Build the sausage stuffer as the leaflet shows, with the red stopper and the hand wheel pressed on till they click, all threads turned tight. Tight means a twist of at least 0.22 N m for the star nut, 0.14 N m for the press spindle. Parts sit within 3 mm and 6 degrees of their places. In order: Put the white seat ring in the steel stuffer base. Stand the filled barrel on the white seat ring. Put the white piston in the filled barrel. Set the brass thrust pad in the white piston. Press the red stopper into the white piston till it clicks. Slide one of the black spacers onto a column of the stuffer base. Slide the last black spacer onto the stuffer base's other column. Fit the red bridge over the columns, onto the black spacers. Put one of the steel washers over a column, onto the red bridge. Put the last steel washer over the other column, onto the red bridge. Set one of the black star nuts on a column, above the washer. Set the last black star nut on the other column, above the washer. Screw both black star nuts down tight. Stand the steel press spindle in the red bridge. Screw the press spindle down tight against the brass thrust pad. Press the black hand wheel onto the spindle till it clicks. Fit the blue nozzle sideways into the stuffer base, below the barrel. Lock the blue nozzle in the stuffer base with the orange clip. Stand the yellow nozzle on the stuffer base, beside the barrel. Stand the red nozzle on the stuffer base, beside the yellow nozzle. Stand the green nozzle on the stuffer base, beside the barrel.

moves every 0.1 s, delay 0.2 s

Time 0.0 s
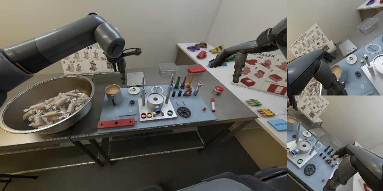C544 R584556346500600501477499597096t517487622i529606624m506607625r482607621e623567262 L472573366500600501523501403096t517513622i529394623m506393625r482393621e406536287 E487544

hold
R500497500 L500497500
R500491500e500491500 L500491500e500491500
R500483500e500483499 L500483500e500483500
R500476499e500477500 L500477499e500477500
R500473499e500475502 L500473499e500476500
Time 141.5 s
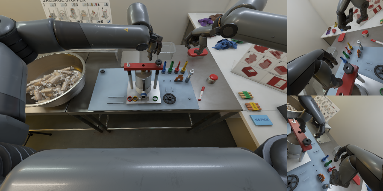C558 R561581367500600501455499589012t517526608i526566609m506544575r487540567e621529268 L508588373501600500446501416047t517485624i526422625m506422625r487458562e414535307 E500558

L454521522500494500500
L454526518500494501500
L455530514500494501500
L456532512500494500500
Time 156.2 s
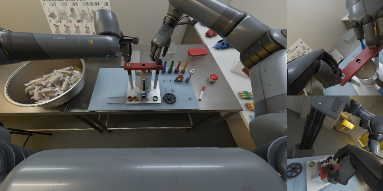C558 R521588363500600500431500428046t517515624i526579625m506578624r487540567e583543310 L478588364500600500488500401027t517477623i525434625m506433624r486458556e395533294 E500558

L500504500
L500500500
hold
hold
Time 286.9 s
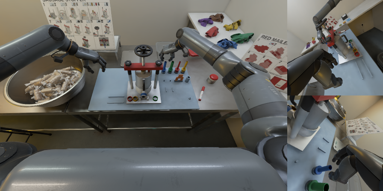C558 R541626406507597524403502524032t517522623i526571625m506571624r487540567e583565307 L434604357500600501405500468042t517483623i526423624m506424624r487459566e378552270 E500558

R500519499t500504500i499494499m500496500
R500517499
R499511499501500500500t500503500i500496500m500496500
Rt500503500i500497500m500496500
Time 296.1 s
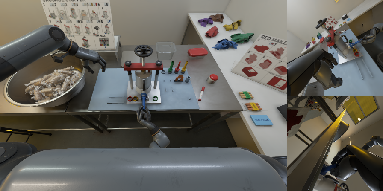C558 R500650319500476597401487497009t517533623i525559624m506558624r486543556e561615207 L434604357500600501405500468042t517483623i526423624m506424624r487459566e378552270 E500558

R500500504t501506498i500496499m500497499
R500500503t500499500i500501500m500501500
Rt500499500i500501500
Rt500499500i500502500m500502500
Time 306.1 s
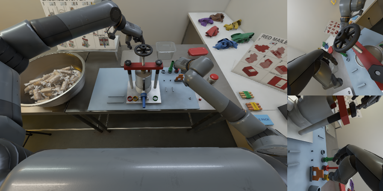C558 R558620370536582544431492572035t517521623i526573624m506573624r487541566e607596259 L486587386500597525402505481029t517484624i526423625m506456575r487460567e406542303 E500558

R471499466514491490500 L452514476491500500500e475499477
R471498467514491491500 L453515475491500500500
R470497469514491492500 L454515474491500501500
R470498470515491492500 L454515472491500501500
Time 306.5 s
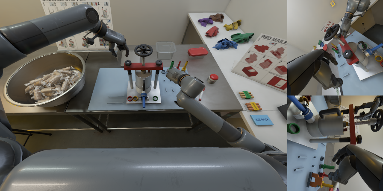C558 R545619354540563567420489558035t517521623i526573624m506573624r487541566e604603243 L462594375501599512402503481029t517484624i526423625m506456575r487460567e391542290 E500558

R469498470516491492500 L456514472494500500500
R469499471516491493500 L459514473496500500500
R468499472516490493500 L467512477e487492477
R468500473516490494500 L478508484e491494482
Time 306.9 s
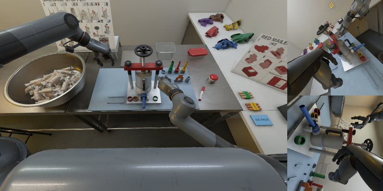C558 R531617341536542583411487545035t517521623i526573624m506573624r487541566e599607229 L443600362500600502402501481029t517484624i526423625m506456575r487460567e382542278 E500558

R468503474516491495500 L489505492e496496492
R468507476516491495500 Le499499498
R468513478516491495500
R470519480517490496500
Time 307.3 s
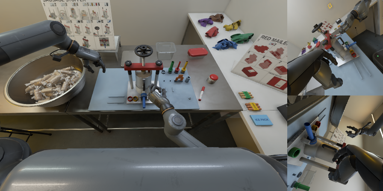C558 R517617330527518595405487529035t517521623i526573624m506573624r487541566e594608220 L435604357500600501402500481029t517484624i526423625m506456575r487460567e380540274 E500558

R475528483517490497500
R481534487517491498500
R487538492517491498500
R493539496516491498500
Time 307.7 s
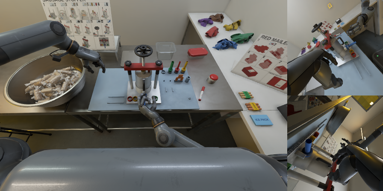C558 R504626321514494599402487513035t517521623i526573624m506573624r487541566e598608233 L435604357500600501402500481029t517484624i526423625m506456575r487460567e380540274 E500558

R497532499512492499500
R499523500508494500500
R500512500504497500500
hold
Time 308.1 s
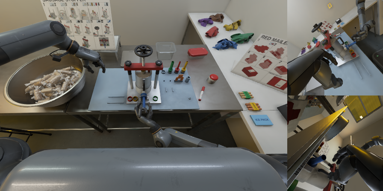C558 R500640318502473596401487498035t517521623i526573624m506573624r487541566e595609245 L435604357500600501402500481029t517484624i526423625m506456575r487460567e380540273 E500558

hold
hold
hold
hold
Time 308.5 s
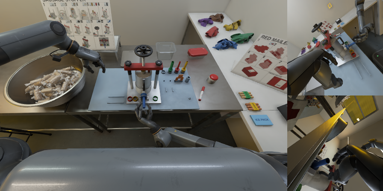C558 R500642318500471596401487496035t517521623i526573624m506573624r487541566e595610246 L435604357500600501402500481029t517484624i526423625m506456575r487460567e380540274 E500558

hold
R501500501
hold
hold
hold
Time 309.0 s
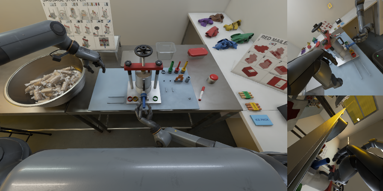C558 R500642319500471596401487496035t517521623i526573624m506573624r487541566e595609246 L435604357500600501402500481029t517484624i526423625m506456575r487460567e380540274 E500558

R499509503500501500500
R498518506t500502500i500498500m500498500
R498522504499501500500t500505500i500496500m500496500
R499520501i500496500m500496500
R500513500i500496500m500496500
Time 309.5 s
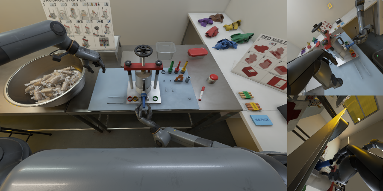C558 R500647320501471596401487497033t517522623i526572624m506572624r487541566e591612248 L435604357500600501402500481029t517484624i526423625m506456575r487460567e380540274 E500558

Rt500503500i500496500m500496500
Ri500496500m500496500
Rt500503500i500496500m500496500
Rt500503500i500496500m500496500
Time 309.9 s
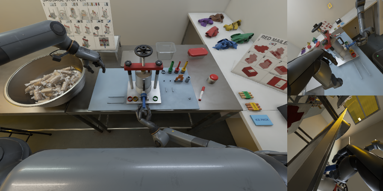C558 R500651320501472596401487498023t517527623i525567624m506567624r487541566e590612248 L435604357500600501402500481029t517484624i526423625m506456575r487460567e380540274 E500558

Rt500503500i500496500m500496500
Rt500503500i500496500m500496500
Rt500503500i500496500m500496500
Rt500503500i500496500m500496500
